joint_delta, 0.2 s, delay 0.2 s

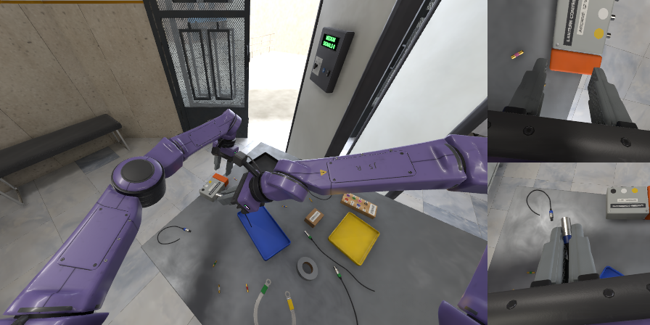R joints 135 36 58 130 95 22 15, 396 53 198, 24 72 -65, 95 -32 0, 9. L joints 97 1 72 39 63 123 142, 611 89 89, -18 17 -97, 51 86 6, 47. Torso joints 722. Base. Head 0 44. Camera 133 -2 592, 72 0 -70, 0 -100 0

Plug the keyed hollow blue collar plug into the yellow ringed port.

R506498498504493497512492 L503511504522500496513500 B500500503 E500500
